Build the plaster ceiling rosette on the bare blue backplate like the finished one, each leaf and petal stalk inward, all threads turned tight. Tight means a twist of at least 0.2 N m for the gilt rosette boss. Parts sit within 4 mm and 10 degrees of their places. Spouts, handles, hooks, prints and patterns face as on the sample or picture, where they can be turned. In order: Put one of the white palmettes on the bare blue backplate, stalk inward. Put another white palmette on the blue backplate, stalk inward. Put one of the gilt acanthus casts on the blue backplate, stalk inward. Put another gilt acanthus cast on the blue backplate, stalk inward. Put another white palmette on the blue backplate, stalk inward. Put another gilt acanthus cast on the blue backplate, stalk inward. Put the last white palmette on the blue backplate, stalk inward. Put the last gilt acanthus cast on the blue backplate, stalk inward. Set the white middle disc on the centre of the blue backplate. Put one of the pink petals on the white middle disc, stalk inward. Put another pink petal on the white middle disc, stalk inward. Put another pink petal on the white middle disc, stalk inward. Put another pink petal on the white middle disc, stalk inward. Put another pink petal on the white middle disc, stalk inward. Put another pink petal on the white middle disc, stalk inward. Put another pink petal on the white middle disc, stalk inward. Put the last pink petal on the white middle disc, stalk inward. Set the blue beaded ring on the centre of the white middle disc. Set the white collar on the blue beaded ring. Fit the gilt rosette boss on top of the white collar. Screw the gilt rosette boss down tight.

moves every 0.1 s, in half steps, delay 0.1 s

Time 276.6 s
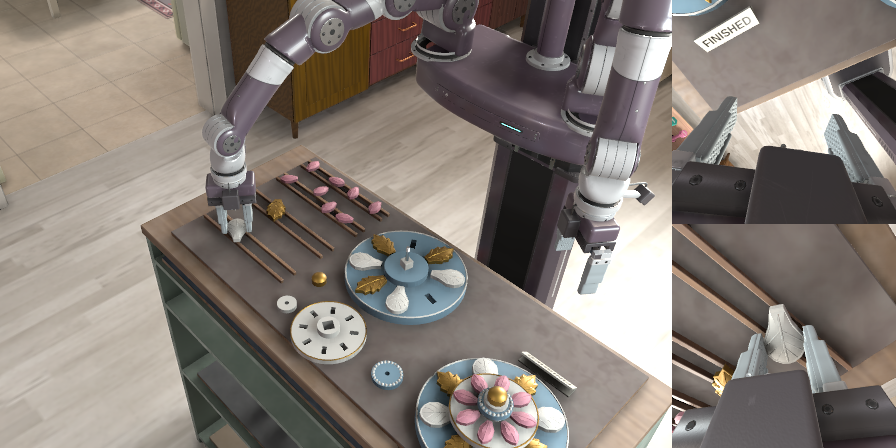C541 R444732513500600500400500492040e490633543 L597701450500600500489500599094e605578473

R545450496500506500500
R572460493500508500500
R596472489500510500500
R606484489500512498500
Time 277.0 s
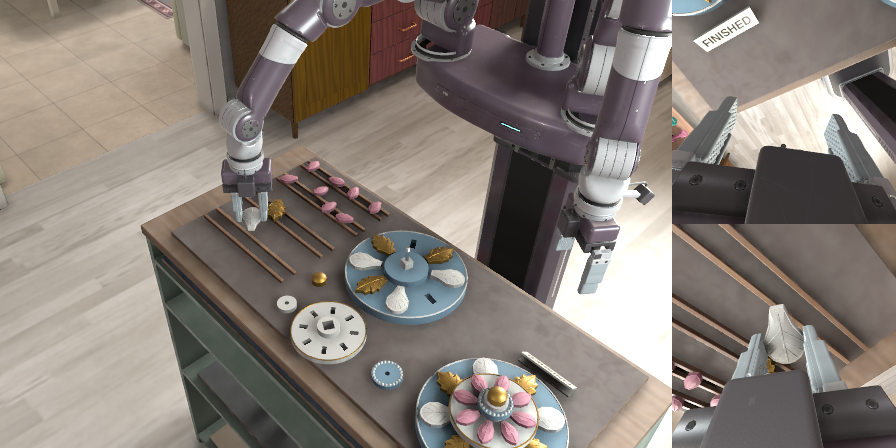C541 R455724511499600500400499497040e495620542 L597701450500600500489500599094e605578473

R608492490500512498500
R606496489500512498500
R606496489500510498500
R608496490500510498500
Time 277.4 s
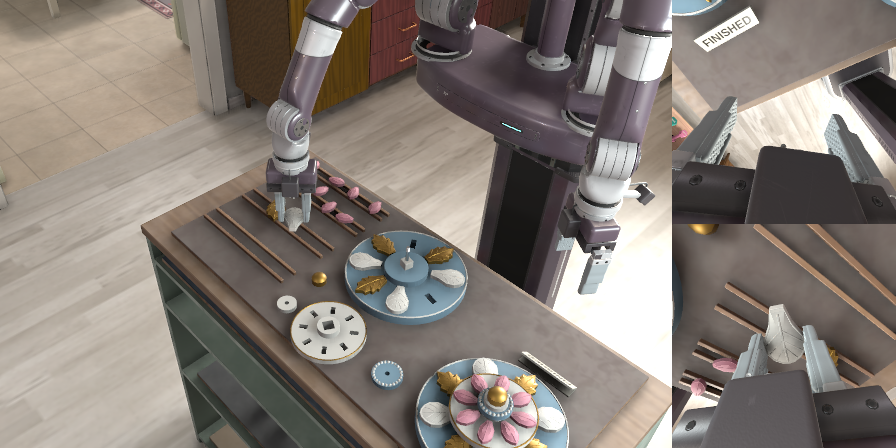C541 R477722508499600500400499506040e505610538 L597701450500600500489500599094e605578473

R608498490500510500500
R608498490500512500500
R606496487500512498500
R606496487500512498500
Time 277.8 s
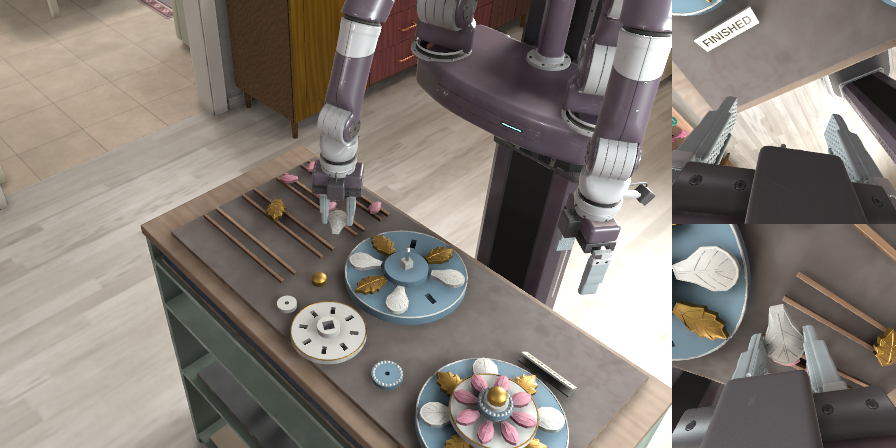C541 R500722506499600500401499514040e518604534 L597701450500600500489500599094e605578473

R608498490500510498500
R606500489498510498500
R602500489498510498500
R589504492500510498500
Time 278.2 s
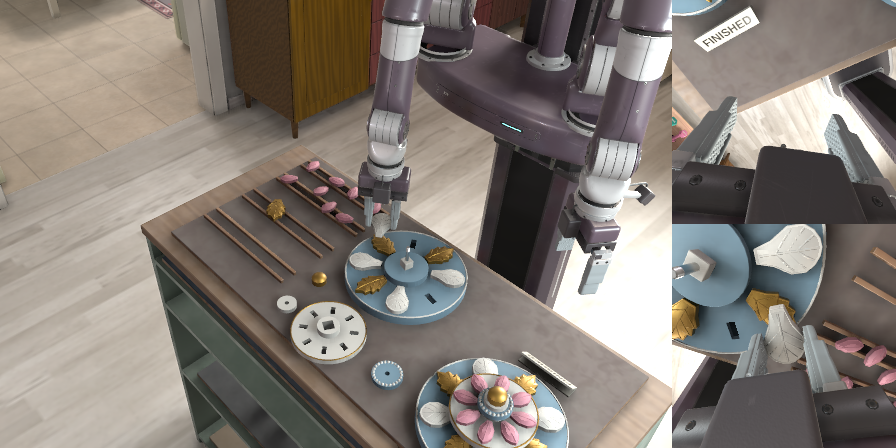C541 R522722503499600500402499521040e531601529 L597701450500600500489500599094e605578473

R572508493500508500500
R549514497498506500500
R529514499498504498500
R512508500
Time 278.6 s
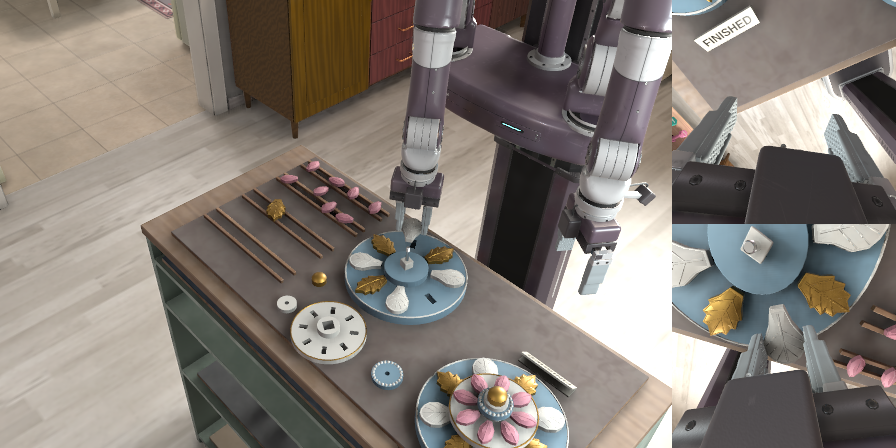C541 R535724501499600500404499526040e541602526 L597701450500600500489500599094e605578473

hold
R500500502
hold
R502500502
R502508502
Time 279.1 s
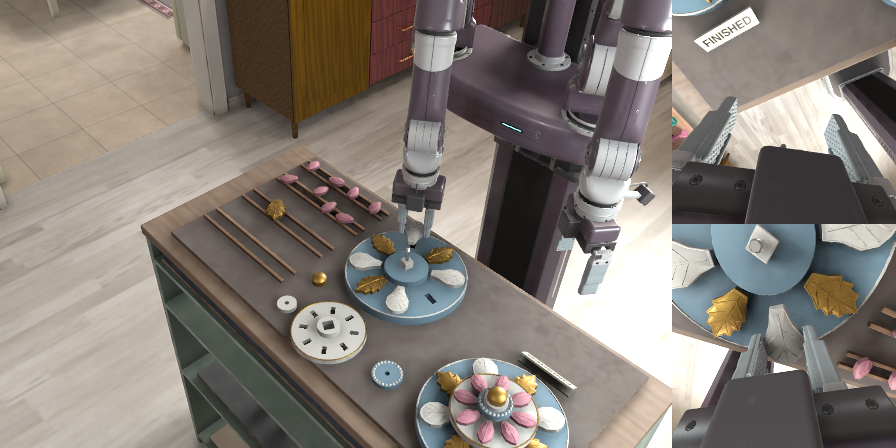C541 R536725501500600500404500527040e541603526 L597701450500600500489500599094e605578473

R502518502
R502520502500502500500
R500518502
R500514502
